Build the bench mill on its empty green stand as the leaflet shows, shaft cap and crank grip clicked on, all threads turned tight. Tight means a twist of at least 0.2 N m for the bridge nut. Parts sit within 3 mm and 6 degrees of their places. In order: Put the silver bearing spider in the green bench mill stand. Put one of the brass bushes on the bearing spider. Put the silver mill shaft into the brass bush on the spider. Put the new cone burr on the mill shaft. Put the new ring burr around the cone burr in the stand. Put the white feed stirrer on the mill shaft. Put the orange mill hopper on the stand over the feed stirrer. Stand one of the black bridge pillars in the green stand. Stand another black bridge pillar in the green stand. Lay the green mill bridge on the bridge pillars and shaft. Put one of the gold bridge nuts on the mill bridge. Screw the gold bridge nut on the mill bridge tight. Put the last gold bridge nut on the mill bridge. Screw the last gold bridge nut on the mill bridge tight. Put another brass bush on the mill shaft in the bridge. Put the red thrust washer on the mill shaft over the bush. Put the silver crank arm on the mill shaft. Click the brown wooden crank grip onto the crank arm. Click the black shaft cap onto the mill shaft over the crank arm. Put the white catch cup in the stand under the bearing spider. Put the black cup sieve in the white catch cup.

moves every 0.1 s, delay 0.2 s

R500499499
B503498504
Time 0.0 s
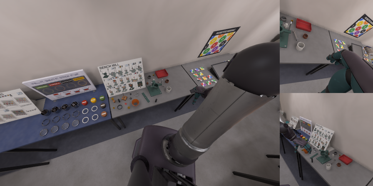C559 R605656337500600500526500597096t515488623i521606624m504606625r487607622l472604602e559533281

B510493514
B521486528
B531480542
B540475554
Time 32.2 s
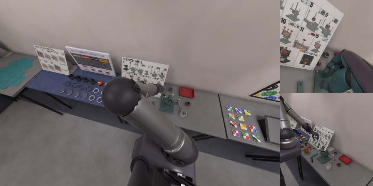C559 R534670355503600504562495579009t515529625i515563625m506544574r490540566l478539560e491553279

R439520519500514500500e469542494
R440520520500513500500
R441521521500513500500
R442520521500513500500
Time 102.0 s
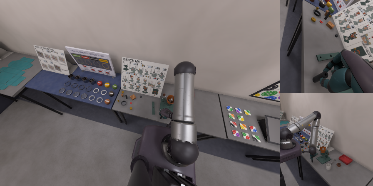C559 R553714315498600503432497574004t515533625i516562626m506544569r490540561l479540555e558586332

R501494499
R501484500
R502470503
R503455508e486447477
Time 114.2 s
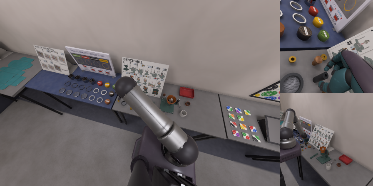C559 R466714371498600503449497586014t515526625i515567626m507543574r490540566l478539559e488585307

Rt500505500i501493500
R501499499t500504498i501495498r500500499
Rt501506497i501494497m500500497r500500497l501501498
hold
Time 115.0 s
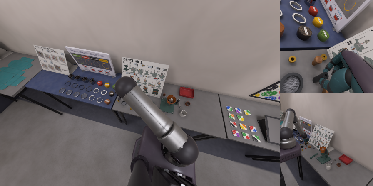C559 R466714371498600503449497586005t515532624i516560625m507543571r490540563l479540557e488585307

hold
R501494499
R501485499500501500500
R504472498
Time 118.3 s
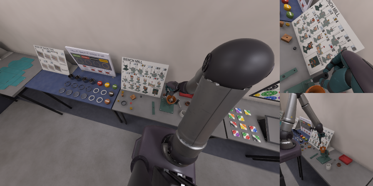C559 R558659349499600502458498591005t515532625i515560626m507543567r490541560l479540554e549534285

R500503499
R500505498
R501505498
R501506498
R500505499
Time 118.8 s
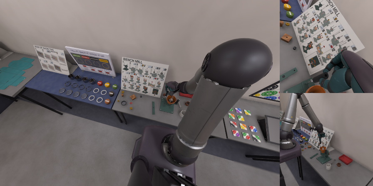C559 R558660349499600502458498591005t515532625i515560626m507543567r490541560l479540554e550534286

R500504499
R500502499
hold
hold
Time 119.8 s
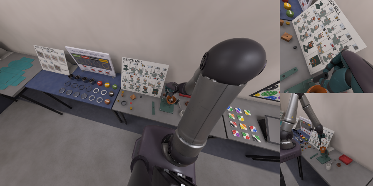C559 R558663349499600502458498591005t515532625i515560626m507543567r490541560l479540554e550535288

R500508498
R500516498
R501525498
R501529499
R501532499e501521534
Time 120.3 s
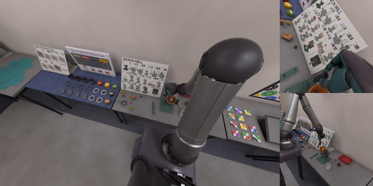C559 R558665349499600502458498591005t515532625i515560626m507543567r490541560l479540554e550536291

R501532499
R501528499
R500522498
R500517498
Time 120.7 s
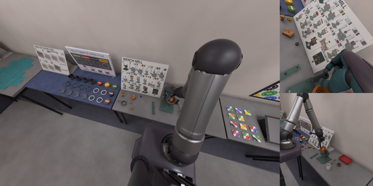C559 R558675349499600502458498591005t515532625i515560626m507543567r490541560l479540554e551543301

R500512498
R500508499
hold
hold
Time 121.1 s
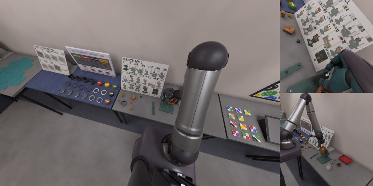C559 R558682349499600502458498591005t515532625i515560626m507543567r490541560l479540554e552548307

hold
hold
Rt501503499i500498499
Rt500501500i500499500
Rt500498500i500502500
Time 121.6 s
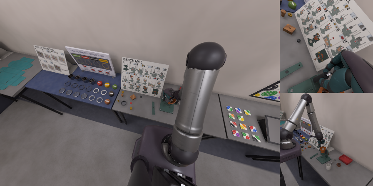C559 R558683349499600502458498591005t515532625i515560626m507543567r490541560l479540554e552548308

Rt500496500i500504500
R501499499t500494500i499507500m500500502r500500501l500500501
Rt500496500i499505500m500499503r500500502l500500502
Rt500499500m500500505l500500503
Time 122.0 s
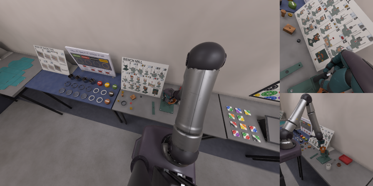C559 R558683349499600502458498591009t515529625i516563626m507543568r490541560l479540554e552548308

Rm499500504r500500502l500500502
Rr500500502l500500502
Rm500501502r500500502
R500495499r500500502
R500488499r500500502l500499501
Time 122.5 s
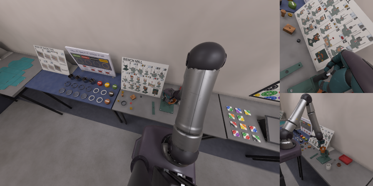C559 R558683349499600502458498591013t515527625i515567626m506543573r490541563l478540558e552548308

R500477499
R501465498l501499501
R501459498
R501461498
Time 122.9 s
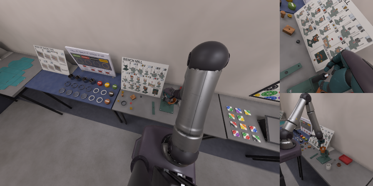C559 R558680349499600502458498591014t515527625i515567626m507544574r490540566l478540559e552546305

R501471499
R501483499
hold
hold
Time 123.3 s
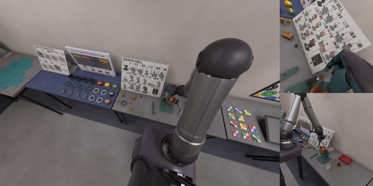C559 R558667349499600502458498591014t515527625i515567626m507544574r490541566l479539560e551538293

hold
hold
Rt500499500i500501500
Rt500491501i500511501
Rt500477502i500524501
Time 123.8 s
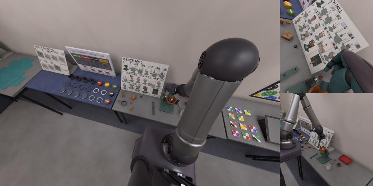C559 R558666349499600502458498591014t515527625i515567626m507544574r490541566l479539560e551537291

Rt500468499i500529499
Rt500471497i501526497
hold
hold
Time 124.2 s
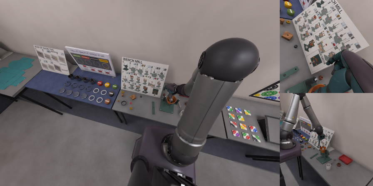C559 R558666349499600502458498591054t515500626i515595626m507544574r490541566l479539560e551537291

hold
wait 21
R500499499500504500500t500510501i499491501
R499499499500508500500t500516501i499483499
R497500499500514500500t500514498i500485496
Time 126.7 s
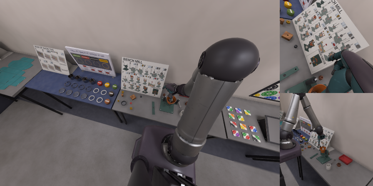C559 R558666349499600502458498591071t515489623i516605624m507544574r490541566l479539560e550537291

R495503498500518500500t500511493i501486486
R492507497500521500500t500511486i501488485
R490511496500523499500t501510485i501490488
R488515495500524499500t501511489i500497495
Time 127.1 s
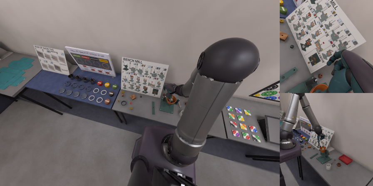C559 R557666349499600502470498595043t515506622i515584619m507544574r490541566l479539560e549536290

R487517494500524500500t500505495i500497499
R486519494500525500500i500497500
R485519494500525500500t500501500i500498500
R482520493500525499500t501506499i501495499m500500498r500500498l500500498
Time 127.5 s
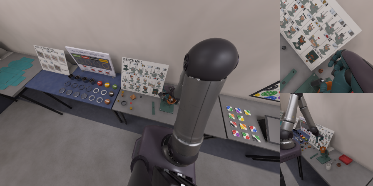C559 R553670348500600502496498600026t516519607i516575607m507544574r490541566l479539560e540538293

R481520493500525499500t500501500i500498500m499500500r500499500l500499500
R480520492500525499500t500504499i501495499m500500498r500500499l500500499
R480520492500525500500t500499500i500499500m500500501r500500501l500500501
R481521492500524500500i500502500
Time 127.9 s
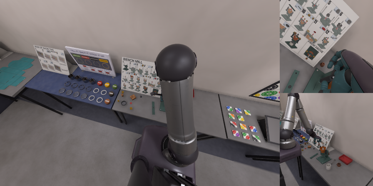C559 R547678346500600501527499596020t516522606i517570607m506544573r490540565l479539559e517546296

R484522492500524500500i499503501
R487523493500524499500
R490524494500524499500
R492525495500524500500
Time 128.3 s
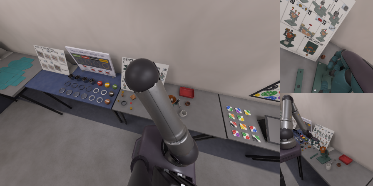C559 R542684344500600500550499587021t516522606i517571607m506544574r490540566l479539559e501554294

R495526496500525500500
R497527497501525500500
R497528498501524500500
R497528498500524500500e463563479
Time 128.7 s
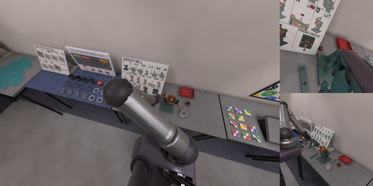C559 R539693343501600500572499570021t516521606i517572608m506544574r490540566l479539559e483569289

R498529498500524500500e471561483
R500529498500524500500e479559488
R501530498500524500500e484556491
R501530498500524500500
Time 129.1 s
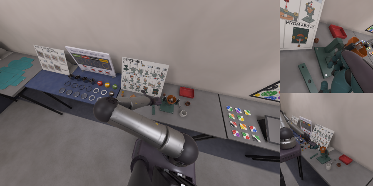C559 R538702342501600500588499547021t516521606i517572608m506544574r490540566l479539559e470589282

R500530499500524500500
R501530499500524500500
R501528499500522500500
R501524499500519501500
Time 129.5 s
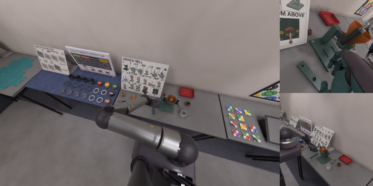C559 R538712342501600500598499522021t516521606i517572608m506544574r490540566l479539559e465606280

R501518499500514501500
R500511499
R501505499499504500500
hold
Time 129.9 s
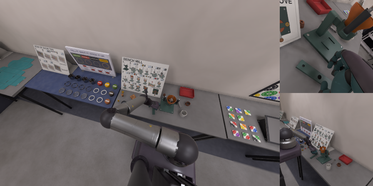C559 R538721342501600500600499498021t516521606i517572608m506544574r490540566l479539559e466617283

hold
hold
hold
R500507498501500501500
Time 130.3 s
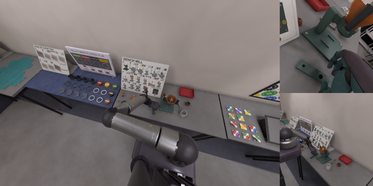C559 R538722342501600499600499495021t516521606i517572608m506544574r490540566l479539559e467618284

R500516497
R500522497
R500523498
R501516499
hold
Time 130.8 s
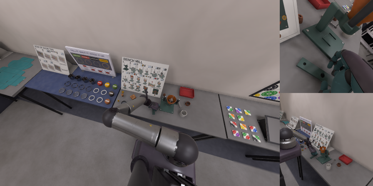C559 R537726341500600500600500495021t516521606i517572608m506544574r490540566l479539559e467620284

hold
Rt501505500i501495500
hold
Ri501495500
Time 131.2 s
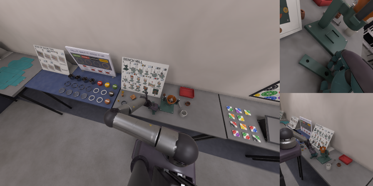C559 R537730341500600500600500495021t516521606i517571607m506544574r490540566l479539559e468623285

Rt500502500i500496500
Rt500502500i500496500
Rt500501500i500501500
Rt500500499i500499500
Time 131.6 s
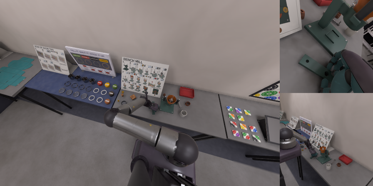C559 R538730341500600500600500495013t517527606i518565607m506544574r490540566l479539559e468623285

Rt500502499i500497499m500500497r500500497l501500497
Rt500501499
Rt500503500i501496499m500500497r500500497
Ri501495499m500500497r500500497l500500497
Rt500503499m500500497
Rm500500497r500500497
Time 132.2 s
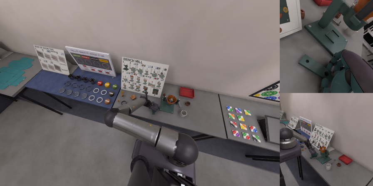C559 R537730341500600500600500495012t517527606i518565607m506544571r490540563l479539557e468623285

Rm500500497l500501498
hold
R500497500m500500497r499501498
R501493500e498498496
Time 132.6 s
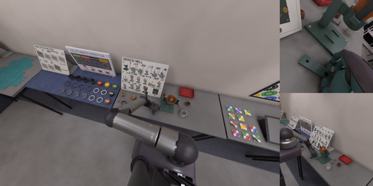C559 R537730341500600500600500495012t517528606i518565608m506544567r491540559l479540553e468623285

R501487500501499500500r500501499l500501499
R501482499501497500500
R500475499500493501500r500502499
R501465499500487501500
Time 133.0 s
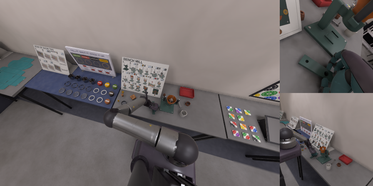C559 R538728341500600500600500496012t517528606i518565608m506544564r490541558l478540553e467622284

R502455499500482500500
R503447499500478500500
R505443499500476500500
R506442499500475500500
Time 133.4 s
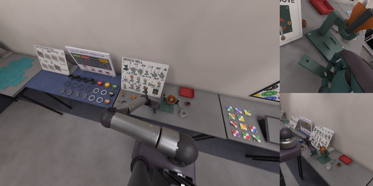C559 R538716341499600500599501511011t517528606i518565608m506544564r490543557l478541552e466608281

R509442498500475500500
R511443499500475500500
R515445499500475500500
R519447500500475500500
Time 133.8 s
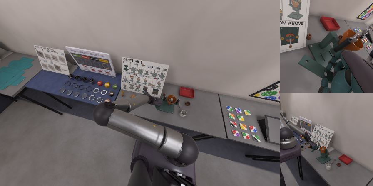C559 R539700342499600500594501535011t517528606i518565608m506544564r490543557l478541552e469590280

R524451500500475500500
R529454501500475500500
R535461501500475500500
R541466503500475501500
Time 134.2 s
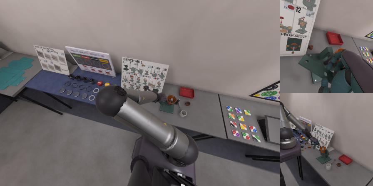C559 R546680342499600499578502563011t517528606i518565608m506544564r490543557l478541552e490557284

R544474504500475501500
R545482506501477501500e598465509
R543488506501478500500e585479506
R540496505501479500500e575489507
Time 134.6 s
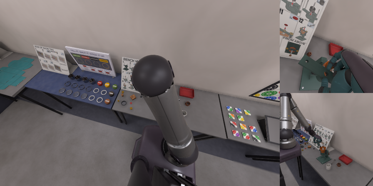C559 R558670343498600497557503582011t517528606i518565608m506544564r490543557l478541552e523539288

R535501504501479500500e570495507
R527506503501482500500e556501509
R517510501501486501500e539505510
R508516500500491501500e521510517
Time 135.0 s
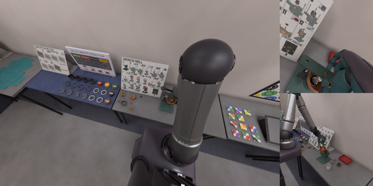C559 R569669345499600498538502592011t517528606i518565608m506544564r490543557l478541552e540536290

R503520498e509514523
R501516498e503511519
Re500507512
hold
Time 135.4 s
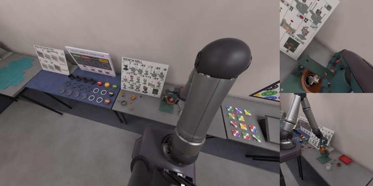C559 R573674346499600498526502597011t517528606i518565608m506544564r490543557l478541552e550540297

hold
hold
hold
R501501498501500500500
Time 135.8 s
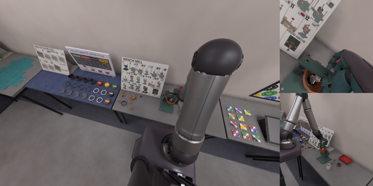C559 R573676345499600498526502597011t517528606i518565608m506544564r490543557l478541552e550541298

R501502498501501500500
R501504498
R500504498
R500505499
R500505499
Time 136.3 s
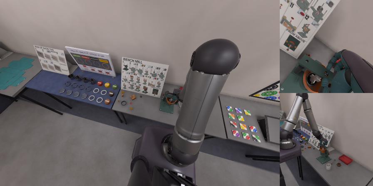C559 R574677345499600499527502596011t517528606i518565608m506544564r490543557l478541552e550541299

R501505499
hold
hold
R500500499
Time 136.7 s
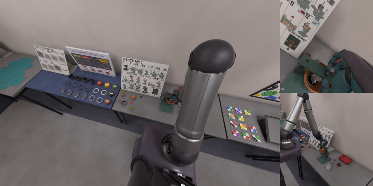C559 R574679345499600499527502596011t517528606i518565608m506544564r490543557l478541552e549543301

hold
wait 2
R501504499501499501500
R501508499501499502500
R501511499
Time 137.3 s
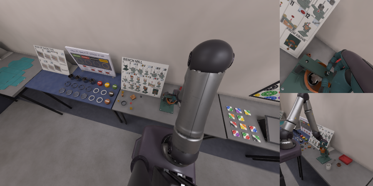C559 R573679345499600499527502596011t517528606i518565608m506544564r490543557l478541552e549543302

R501511499
R500507499
hold
hold
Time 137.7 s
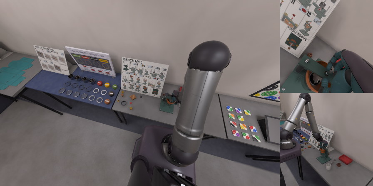C559 R573683345497600499526501597011t518528606i518565608m506544564r490543557l478541552e551546305

hold
Rt500501500i500497499
Rt500500501i500499500
Rt500498500i500502500
Rt500496500i500505500
Rt500495500
Rt499497500i499504500m500500501
